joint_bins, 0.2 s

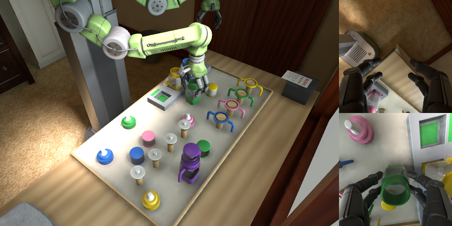R joints -34 8 31 65 132 132 -4, 463 65 77, 0 0 -100, -98 17 0, 51, tips 18 -34 146, 18 33 147, -18 34 147, -18 -33 146. L joints 57 -32 70 75 120 148 -70, 263 484 141, 0 0 -100, 68 74 0, 61, tips 18 39 146, 18 -39 146, -18 -38 146, -18 38 146. Torso joints 715. Base. Camera 883 -626 760, -43 54 -72, 78 62 0

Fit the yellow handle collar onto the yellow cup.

128 123 136 130 121 138 120 73 128 128 128 128 128 128 128 128 128 128 129 128 121 130 126 129 126 130 138 125 128 128 128 128 128 128 128 128 128 128 128 128 128 128 128 128
